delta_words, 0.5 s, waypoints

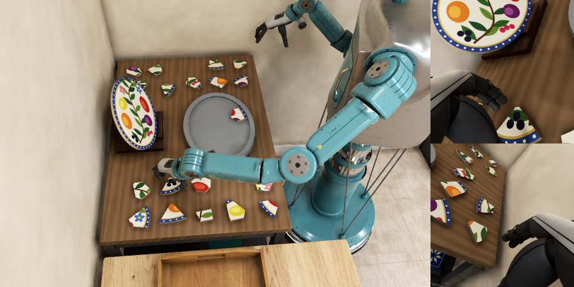R 247 990 1321, 0 100 0, -97 0 25, 96, tips 15 -12 123, 21 106 124, 4 106 125. L -123 1073 696, 0 100 -1, 84 -1 -54, 70, tips 15 -4 125, 24 -90 126, 7 -89 126. Base. Camera 1107, 1 78 62, 100 -2 0

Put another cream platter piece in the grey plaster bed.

R right 0t500500500i500500500m500500500 L down 20 away 1 tipaway 0 close 15t500493500i500508500m500510500 B500500500
